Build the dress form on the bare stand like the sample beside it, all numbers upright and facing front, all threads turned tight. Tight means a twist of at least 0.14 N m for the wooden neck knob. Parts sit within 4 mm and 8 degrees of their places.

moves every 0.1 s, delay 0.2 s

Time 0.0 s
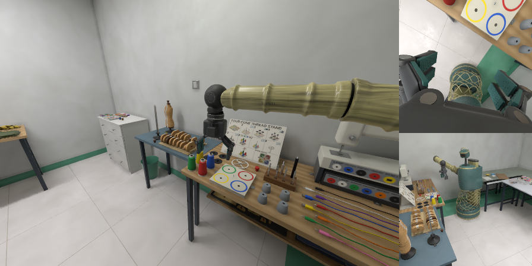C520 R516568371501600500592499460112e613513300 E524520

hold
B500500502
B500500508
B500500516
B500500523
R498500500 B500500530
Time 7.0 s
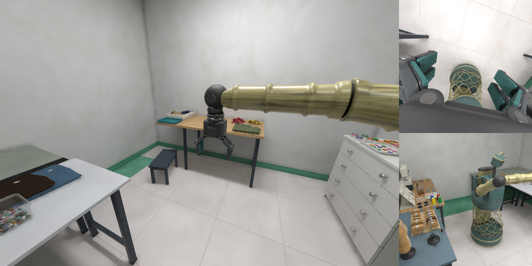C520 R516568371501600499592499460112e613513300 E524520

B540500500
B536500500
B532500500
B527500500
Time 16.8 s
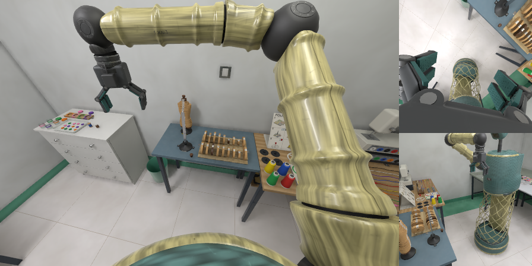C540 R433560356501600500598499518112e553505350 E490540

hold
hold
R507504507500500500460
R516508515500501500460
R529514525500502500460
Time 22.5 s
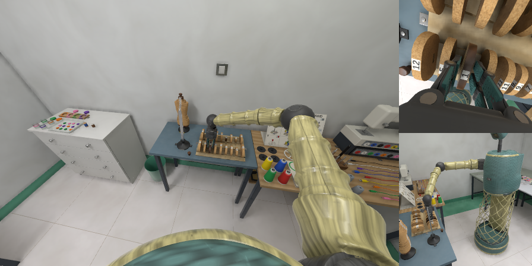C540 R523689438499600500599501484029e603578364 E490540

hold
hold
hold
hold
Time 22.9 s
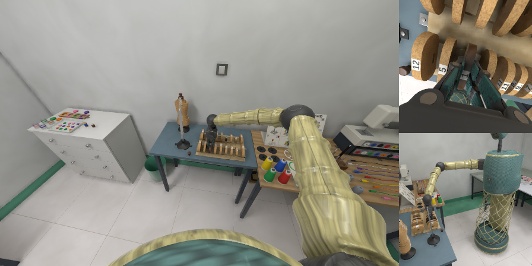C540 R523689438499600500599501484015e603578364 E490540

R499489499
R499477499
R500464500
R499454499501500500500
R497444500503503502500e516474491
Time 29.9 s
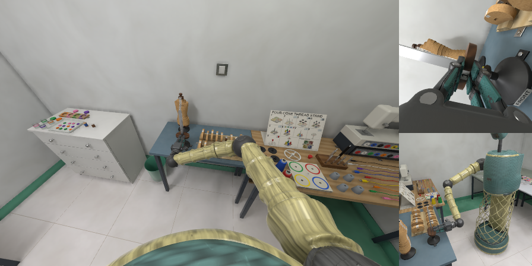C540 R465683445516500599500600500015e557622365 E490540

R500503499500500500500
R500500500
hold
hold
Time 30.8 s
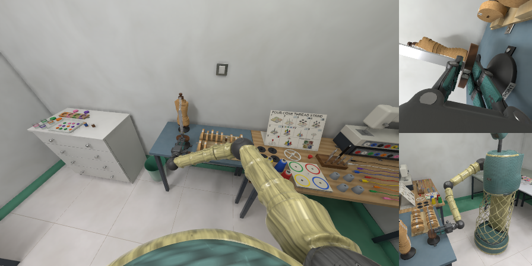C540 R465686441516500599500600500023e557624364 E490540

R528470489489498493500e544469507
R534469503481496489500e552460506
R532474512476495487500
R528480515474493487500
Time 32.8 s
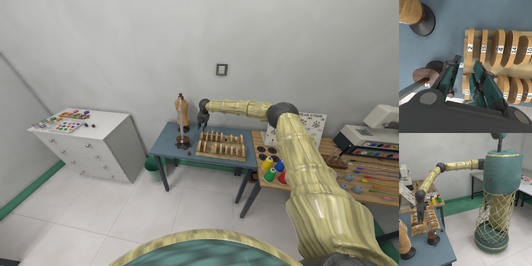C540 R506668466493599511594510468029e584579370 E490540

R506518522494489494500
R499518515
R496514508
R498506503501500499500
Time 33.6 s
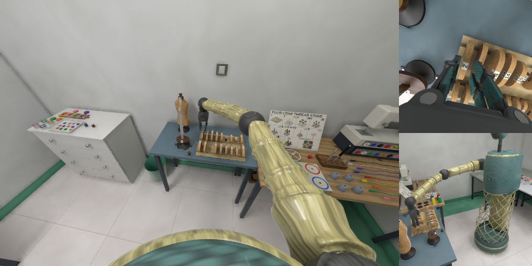C540 R508677476500600500599500484029e561590372 E490540

R499512500
R499519500
R500521500
R500517499
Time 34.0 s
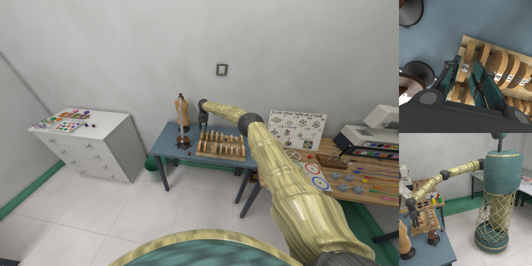C540 R508681477500600500599500484029e560593372 E490540

R500510500
R500505499
hold
R500499500
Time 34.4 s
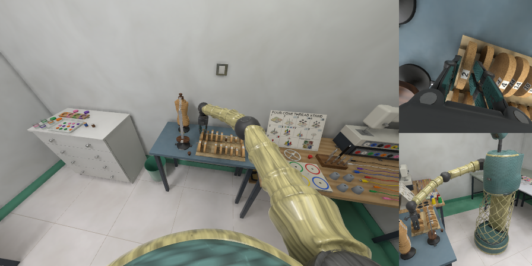C540 R507687476500600500599500484029e558597372 E490540

R500499500500500500471
hold
hold
hold
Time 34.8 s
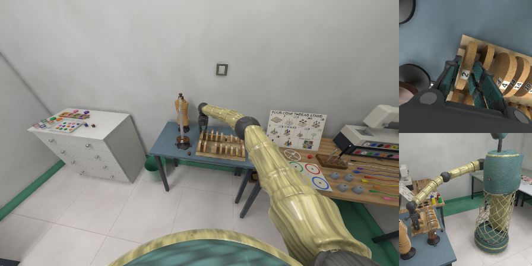C540 R508687476500600500599500484015e558597372 E490540

hold
hold
R500488500
R500475500
R500461499
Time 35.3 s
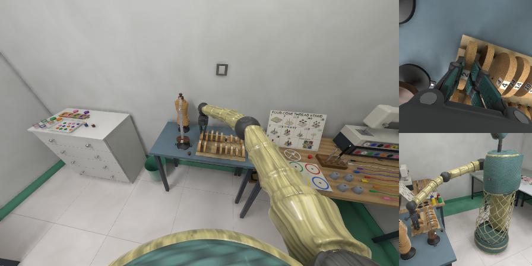C540 R508685476500600500599500484015e559595372 E490540

R499452498
R498444496504504503500
R497441492509508507500
R497447488514512511500
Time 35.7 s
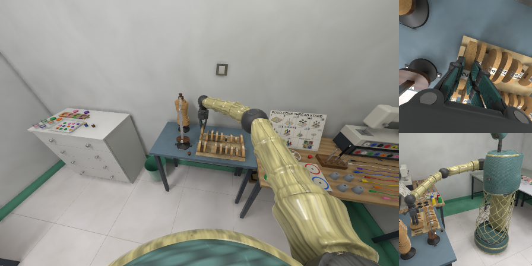C540 R507666476499600503598502482015e569582372 E490540

R496457486518516514500
R494464486519517515500
R493467486519517515500
R492471485519517515500e542486483
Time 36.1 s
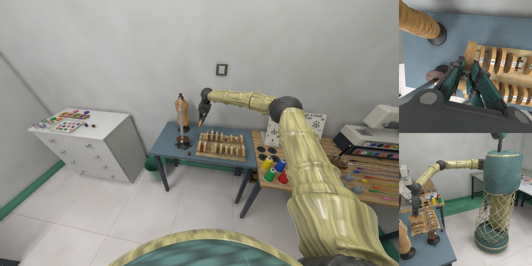C540 R505645470484594530590526464015e595568367 E490540

R492473484519516514500e534491485
R492475485518515513500e527494487
R491476485517515513500e521500490
R489477484518516513500e517511493
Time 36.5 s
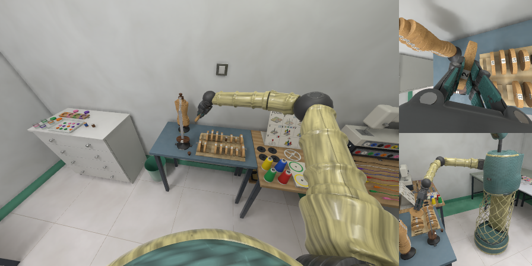C540 R502633464477577560571555456015e611562360 E490540

R488476483520517514500
R486475482521518515500
R483474481522519515500
R480475481523520515500
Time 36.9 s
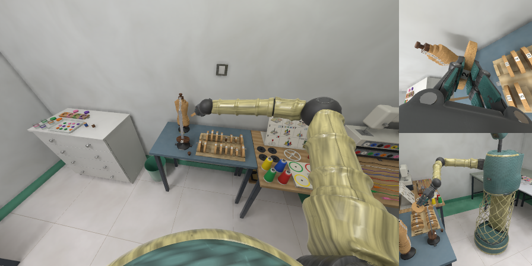C540 R498622456482551584545580461015e616569358 E490540

R476477481524521516500e469529516
R470479482523520516500
R464481483522519514500
R460487486517516511500e439522519
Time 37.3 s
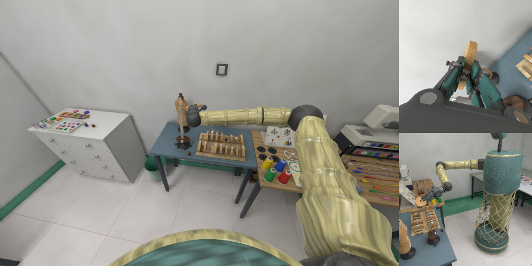C540 R488611448500518598514598483015e603579364 E490540

R457497491511511507500
R463506497506506503500
R472512501
R482514503
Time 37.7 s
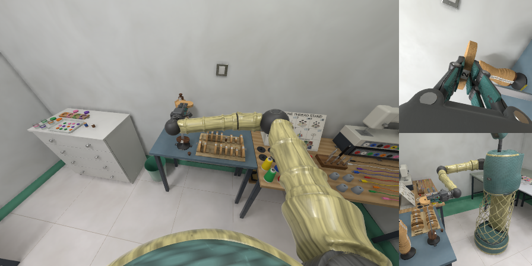C540 R471609443516500599500600500015e580587371 E490540

R490512502
R495507501
hold
R499500500
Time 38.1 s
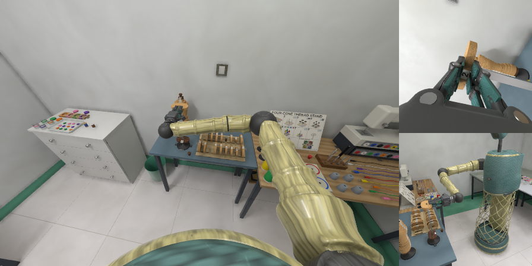C540 R465614444516500599500600500015e573589371 E490540

hold
R500500500
R500501500
R499502500
R499504500
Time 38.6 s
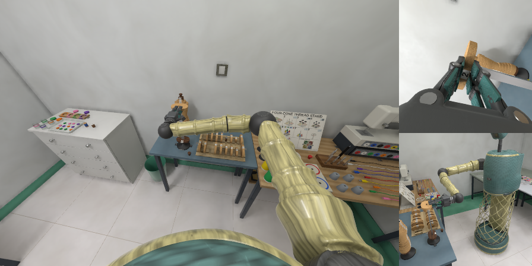C540 R465614444516500599500600500015e573590371 E490540

R499505500
R500506499
R500506499
R500505500
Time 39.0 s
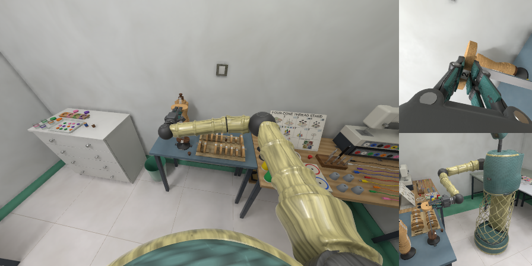C540 R465616445516500599500600500015e573591371 E490540

R500505500
R500506499
R499506499
R499504500e501508499
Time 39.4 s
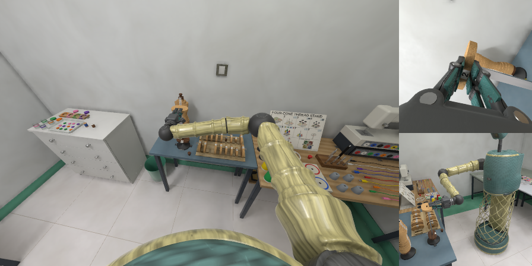C540 R465619444516500599500600500015e572592371 E490540

R500502500e500504500
Re500501500
hold
hold
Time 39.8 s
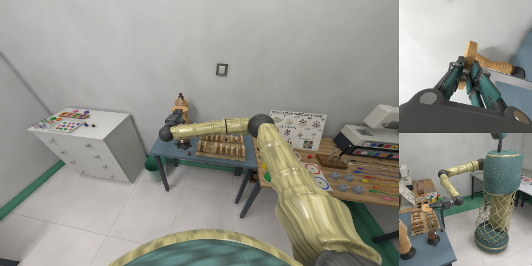C540 R465620445516500599500600500015e572593371 E490540

R499509499
R499519500
R500532500
R500542500
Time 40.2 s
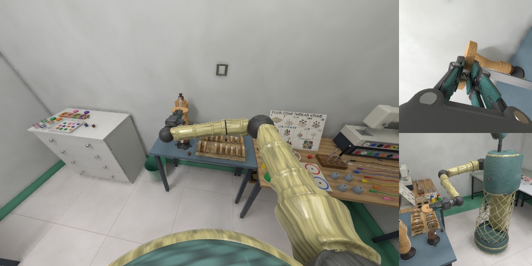C540 R465624445516500599500600500015e572595371 E490540

R500547500
R500550500e493529495
R500550499
R500551499
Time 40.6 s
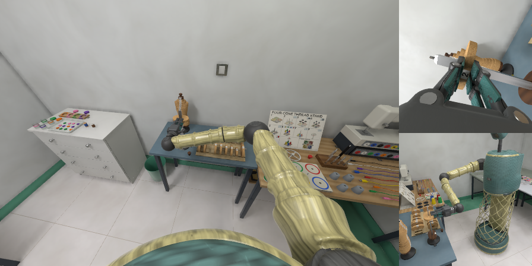C540 R465644445516500599500600500015e569606369 E490540

R500551499
R500550499e491529492
R499547499
R500542499
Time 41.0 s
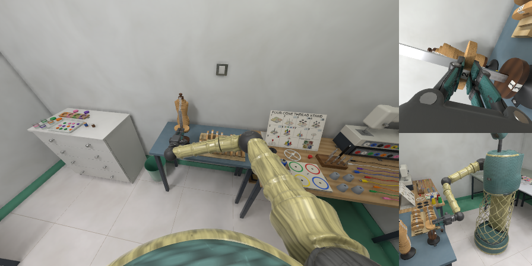C540 R465667445516500599500600500015e564618367 E490540

R500530500
R499519499500500500510
R500509499500500500507
hold
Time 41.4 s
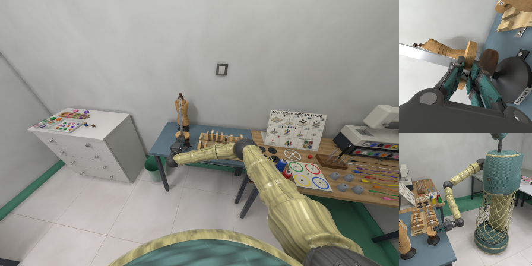C540 R465681444516500599500600500017e560625364 E490540

hold
R500499500
hold
hold
R498502490
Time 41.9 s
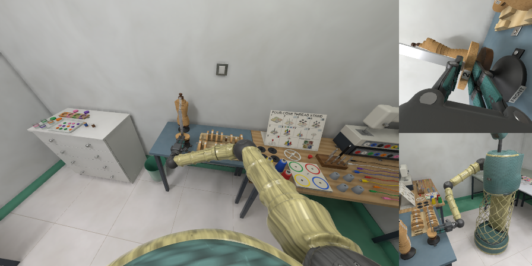C540 R465682444516500599500600500023e560626364 E490540

R499502480
R508493472
R522482471498500499506e533491501
R537477477495499497500
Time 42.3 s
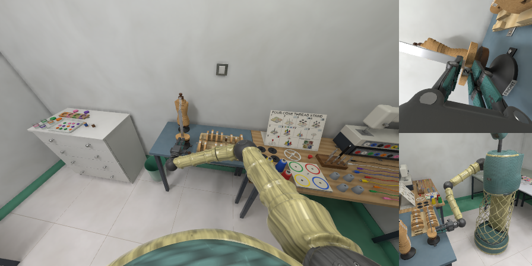C540 R466681437516500599500600500022e563625364 E490540

R549476486491498494500
R555479492484497491500
R556482495479496489500e567461493
R556485497476494488500e567458488
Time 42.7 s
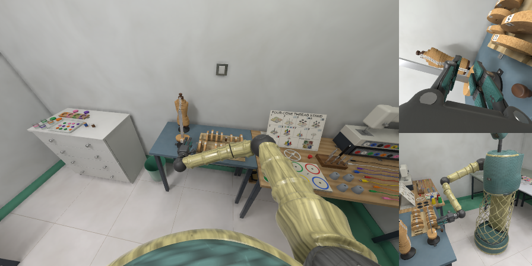C540 R485672429513514598509598485029e587613364 E490540

R555488498474492488500e564455484
R553491498473489489500e562455479
R551494498473487490500e559456475
R549495498474485491500e554459472
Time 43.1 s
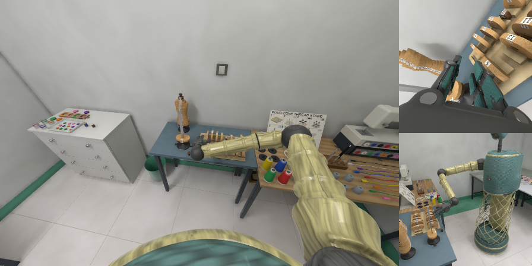C540 R509667428507547588530583453029e616595357 E490540

R547496498475483492500
R544497498476482492500
R540498499478481493500
R537499499480481494500e522476481
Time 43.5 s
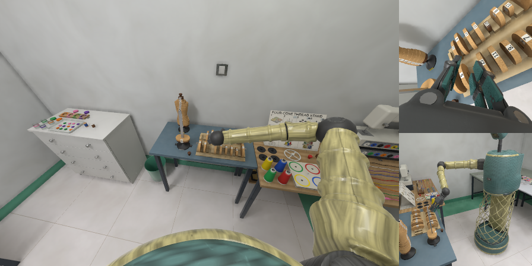C540 R530666428496575566554557438029e636578346 E490540

R536499500481481494500e516483485
R534500500482481493500e510487490
R533501499483480493500
R534501499483479492500
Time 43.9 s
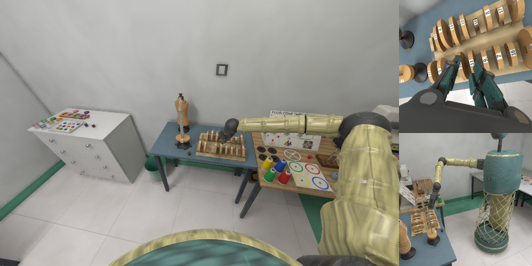C540 R546665428490591540576533444029e643570339 E490540

R538503499484479492500
R544505500484478491500
R550509500485479491500e501503499
R551512500488483492500e504508497
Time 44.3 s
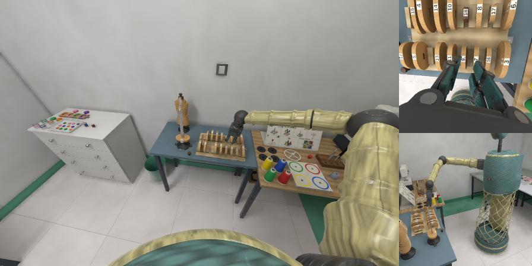C540 R563667427493599513594511467029e645567338 E490540

R548516499492489494500e506508495
R533516500497495497500
R519515500
R508508500
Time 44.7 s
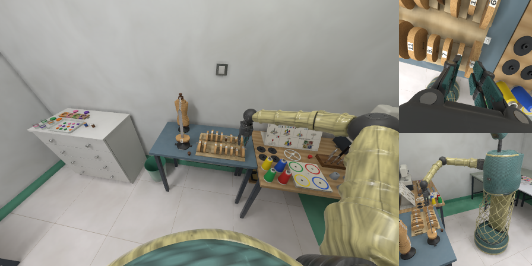C540 R582673427499600500599501484029e647570336 E490540

R502503500500500499500
hold
hold
R498505499
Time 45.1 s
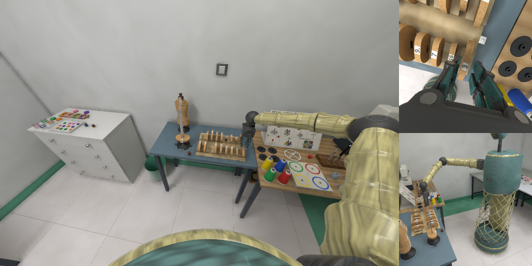C540 R585676428500600500599500484029e647571336 E490540

R498511498
R499517499
R499519500
R499516500
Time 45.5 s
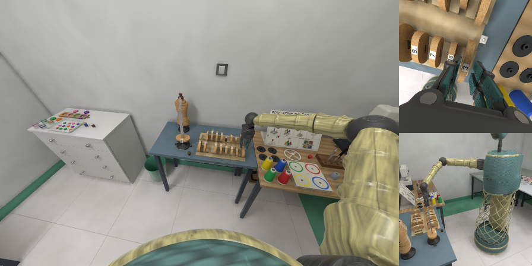C540 R585680427500600500599500484029e646573337 E490540

R499510500
hold
hold
R500499499500500500471
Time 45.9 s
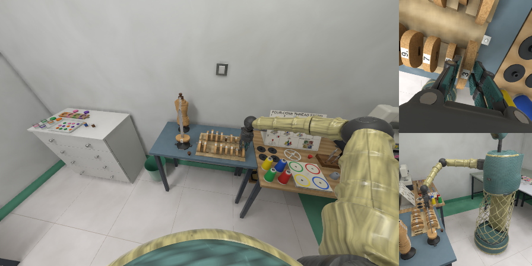C540 R584686427500600500599500484029e645575338 E490540

hold
hold
hold
hold
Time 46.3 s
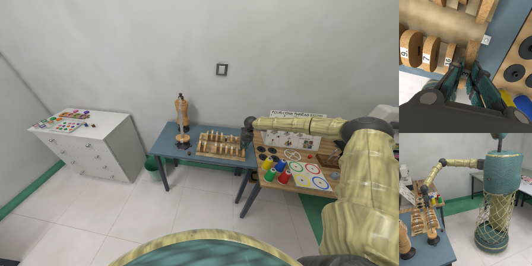C540 R585686427500600500599500484015e645575338 E490540

hold
R499489500
R499478500
R499465500
R498457499
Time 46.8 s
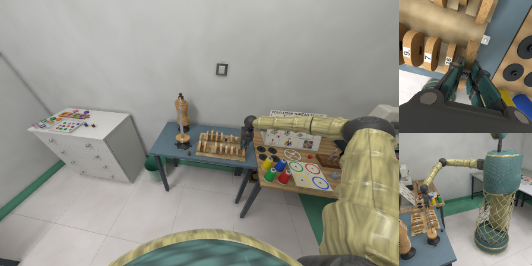C540 R585681427500600500599500484015e646573336 E490540

R493449500501501501500
R486445501503503502500
R474446502507506505500e508488490
R465450504511510508500e508491490
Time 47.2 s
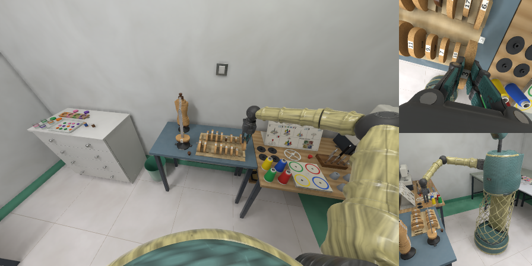C540 R582660428498600503598502482015e649565333 E490540

R460456505515513511500
R456461505518516513500
R455467505520517515500
R454469506521517515500
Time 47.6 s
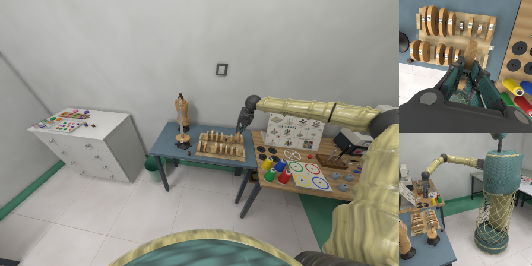C540 R565640429486596525591522466015e653561328 E490540

R455473505520517515500
R457476505519516514500e498506504
R458479505519515513500
R458481505519515513500
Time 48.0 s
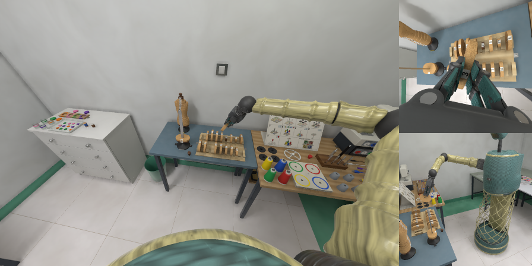C540 R546628432478579557573552456015e654561328 E490540

R456481505519516513500
R454481506519516514500e474518528
R452482507521517514500e466522534
R451483507522518514500e455524540
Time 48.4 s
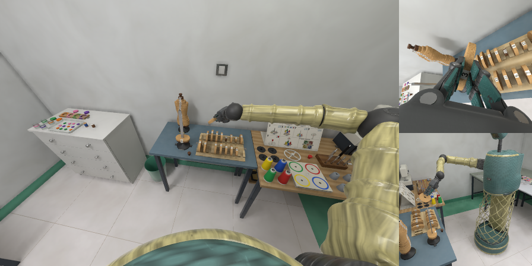C540 R527619434481556581549577459015e645566337 E490540

R448483507522518515500e446526543
R446485507522518515500e437525544
R444487507521517514500
R442489508519516512500
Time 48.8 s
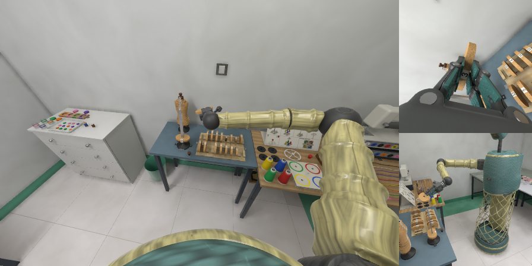C540 R505611437496524597520595477015e623575355 E490540

R442494508515513510500e424525531
R444497508511510507500
R452502508507506504500
R461506507504503502500
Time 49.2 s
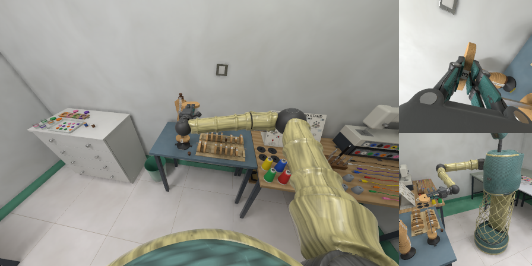C540 R481608441513503599502600497015e591585368 E490540

R471511506
R480513505
R487512503
R492509502
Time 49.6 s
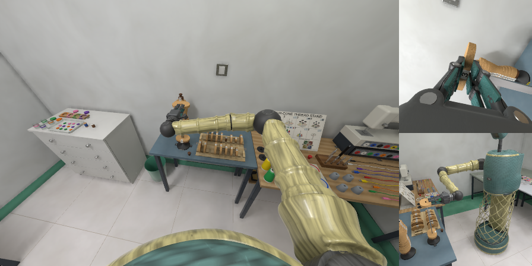C540 R466612444516500599500600500015e575588371 E490540

R496505501
R499501500
hold
hold
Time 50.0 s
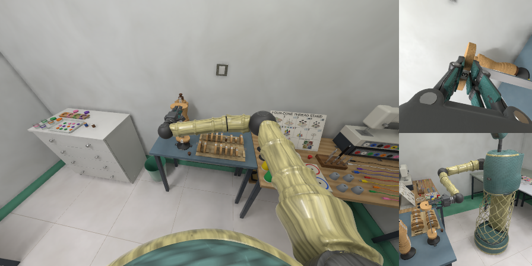C540 R465614444516500599500600500015e573589371 E490540

hold
hold
R500500500
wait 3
R500500499500503500500
R499501498500508500500e486508501
R496502496500510500500
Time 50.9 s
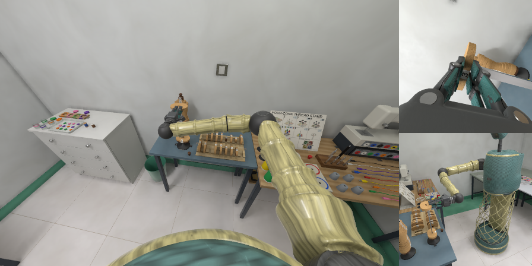C540 R465614444518500598500600500015e572589372 E490540

R496504497500508500500
R499505498
R501506499
R501505500
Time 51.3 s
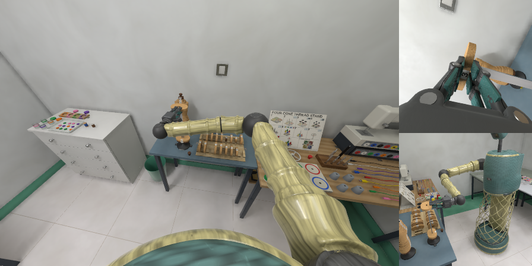C540 R464616443528500596499600500015e566592372 E490540

R500505500
R499505500
R499505500
R500505500
